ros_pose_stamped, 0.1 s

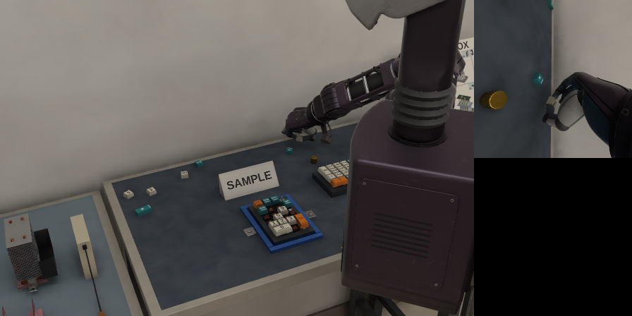R 385 -607 19, 6 -50 -87, 100 6 3, 6, tips 15 26 90, 15 52 91, 6 37 59, -8 34 53, -18 34 47. Base. Camera 0 634 758, 36 -78 -52, -92 -39 -4
pose: {position: {x: 0.3853, y: -0.6074, z: 0.0191}, orientation: {x: 0.665, y: 0.700, z: -0.167, w: 0.198}}
gripper: {position: 0.0061}
thumb: {thumb_x: 0.0148, thumb_y: 0.0258, thumb_z: 0.0901}
index: {index_x: 0.0149, index_y: 0.0523, index_z: 0.0911}
middle: {middle_x: 0.0057, middle_y: 0.0366, middle_z: 0.0586}
ring: {ring_x: -0.0080, ring_y: 0.0341, ring_z: 0.0526}
little: {little_x: -0.0181, little_y: 0.0336, little_z: 0.0473}
base: {forward: 0.0000, left: 0.0000, turn_left: 0.000}

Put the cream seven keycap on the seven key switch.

pose: {position: {x: 0.3809, y: -0.5743, z: 0.0237}, orientation: {x: 0.583, y: 0.770, z: -0.143, w: 0.215}}
gripper: {position: 0.0032}
thumb: {thumb_x: 0.0149, thumb_y: 0.0274, thumb_z: 0.0894}
index: {index_x: 0.0147, index_y: 0.0508, index_z: 0.0905}
middle: {middle_x: 0.0057, middle_y: 0.0365, middle_z: 0.0585}
ring: {ring_x: -0.0081, ring_y: 0.0346, ring_z: 0.0514}
little: {little_x: -0.0179, little_y: 0.0335, little_z: 0.0467}
base: {forward: -0.0001, left: 0.0000, turn_left: 0.000}
